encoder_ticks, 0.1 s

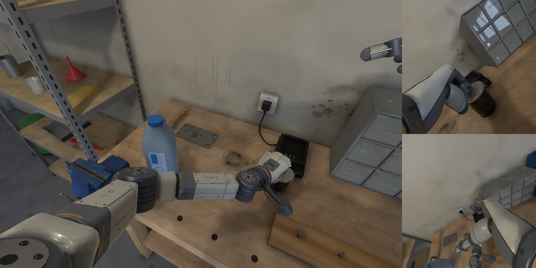R joints 97 44 -48 116 -110 89 -58, 461 -58 522, 37 78 -50, 86 -49 -14, 96, tips 15 -12 123, 21 106 124, 4 106 125, -13 107 122, -28 104 102. L joints 49 22 -78 76 -23 -33 86, 595 -12 79, 54 -20 -82, -77 29 -58, 0, tips 21 -44 80, 17 -49 125, 6 -43 75, -10 -40 66, -22 -39 59. Torso joints 693. Camera 112 39 611, 66 35 -67, 47 -89 0
3152,2546,1507,3366,792,3064,1383,96,15,-12,123,21,106,124,4,106,125,-13,107,122,-28,104,102,2607,2293,1162,2913,1792,1674,3026,0,21,-44,80,17,-49,125,6,-43,75,-10,-40,66,-22,-39,59,693

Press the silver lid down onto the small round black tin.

3150,2545,1505,3359,790,3061,1377,96,15,-12,123,21,106,124,4,106,125,-13,107,122,-28,104,102,2591,2275,1167,2871,1766,1695,3040,0,21,-44,80,17,-48,125,6,-43,75,-10,-40,66,-22,-39,59,692
